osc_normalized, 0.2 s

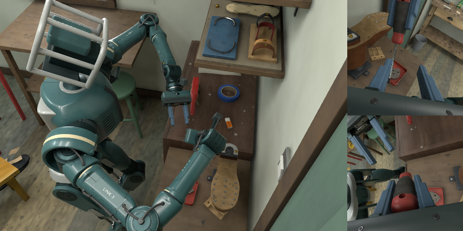R 430 -76 305, -22 61 -76, 94 -7 -32, 32. L 378 19 284, 16 -88 -44, -97 -23 10, 45. Base. Camera 367 -731 1186, -1 65 -76, 100 2 0

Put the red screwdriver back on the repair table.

[-0.108, 0.000, -0.133, 0.197, -0.197, 0.291, 1.00, 0.000, 0.000, 0.000, 0.000, 0.000, 0.000, 0.17, 0.000, 0.000, 0.000]
